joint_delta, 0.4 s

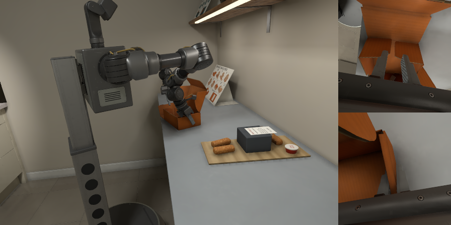R joints 94 5 -123 114 -70 -34 25, 493 -100 32, 46 -4 -89, -8 -100 1, 9. L joints 95 36 -109 106 -52 9 61, 498 153 94, -4 -40 -92, 98 -18 3, 28. Torso joints 781. Base. Camera -137 -1092 490, 42 85 -31, 88 -46 -8

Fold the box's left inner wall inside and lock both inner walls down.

R481491483480503472499492 L540558445486507549170500 T502 B500500500
